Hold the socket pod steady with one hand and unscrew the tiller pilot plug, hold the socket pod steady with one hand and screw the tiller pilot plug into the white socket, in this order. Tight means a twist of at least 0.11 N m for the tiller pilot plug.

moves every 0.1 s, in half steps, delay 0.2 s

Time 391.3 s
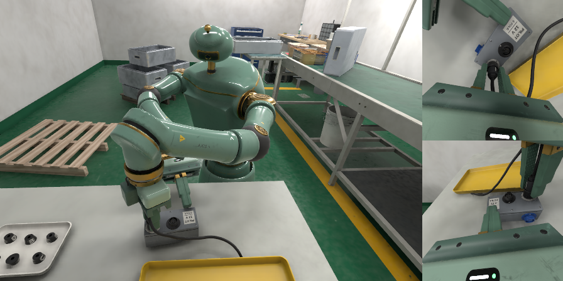C531 R485604340530539413406500467000e438578453 L468604326500600500558500419034e524572365

L500500500500492500500
L500500500500454500500
L500500498500414500500
L500500498502396500500
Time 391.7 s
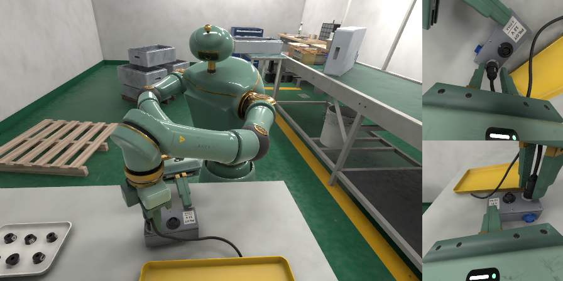C531 R484604340530539413406500467000e438578453 L468604326500600500564500423034e524572365

L500498500502398502506
R500504500 L502490500500426500500
R500494502 L502480500500454500512
R499484506 L500460500500468500500
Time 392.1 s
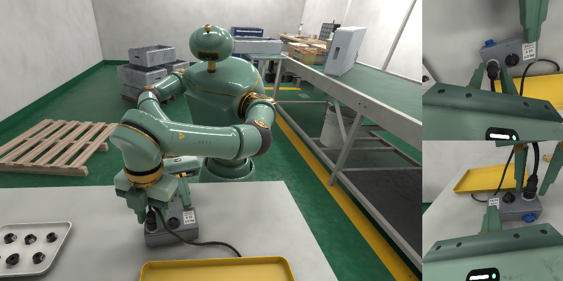C531 R484604340530540413406500467000e438578453 L468603326500600500599500487040e525568365

R499474513 L500442502500470500510
R493468524 L501426504500470500500
R490470531 L500426502500474500500
R492482522 L500452502500484500500
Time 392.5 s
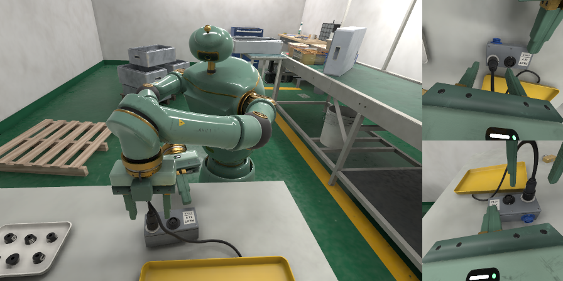C531 R484600341530541414406500467000e435574454 L468593326500600500599500514058e522559368

Le491500504
hold
Le493514497
R497492513500500500540e489500504 L500480502500494500506
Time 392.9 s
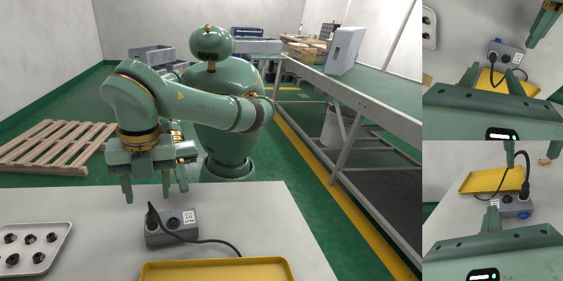C531 R483597345530541414406500467000e432572456 L468585326500600501597500524058e519557370

R492484530500500500540e468494515 L500450502500480500500
R488482537502502500536e463488520 L500440502500474500500
R489488533508506498500 L500444500496474501500
R493496524510508498500 L504466501496476501500e435460561
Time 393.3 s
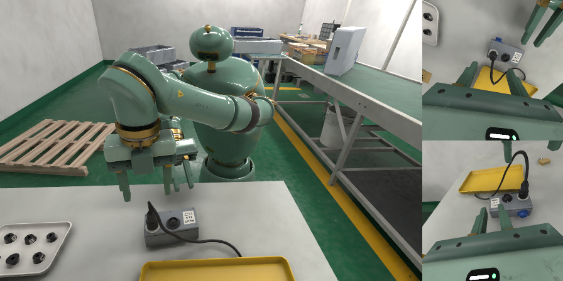C531 R481595349530541414405500467045e426570458 L468578326499600501594500533064e512551375

R497500513 L505490505500486498500
hold
R500500500
L502500500
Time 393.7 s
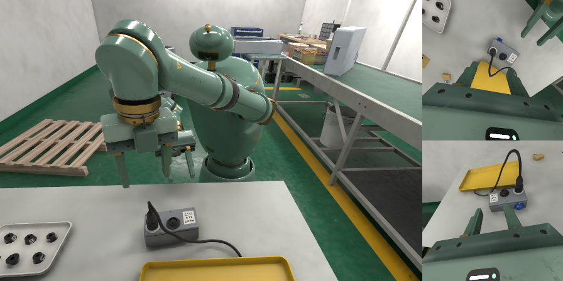C531 R480594353527545415404503471045e425568460 L468573327500600500589500546064e503546384

hold
hold
hold
R500500502
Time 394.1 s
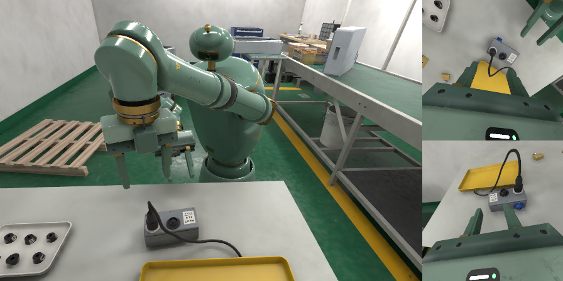C531 R480594353527545415404503471045e425568460 L468573326500600500589500546064e502546384

hold
hold
hold
hold
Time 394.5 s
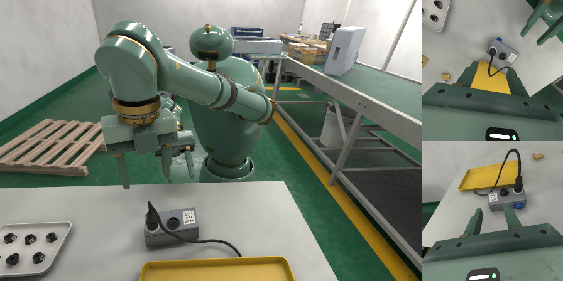C531 R480594353527545415404503471045e424568460 L468573326500600500589500546064e502546384

hold
hold
hold
hold
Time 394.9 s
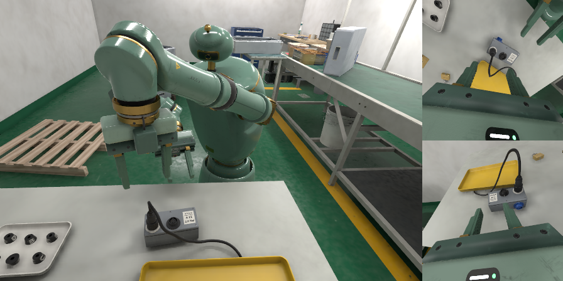C531 R480594353527545415404503471045e424568460 L468573326500600500589500546064e502546384

done
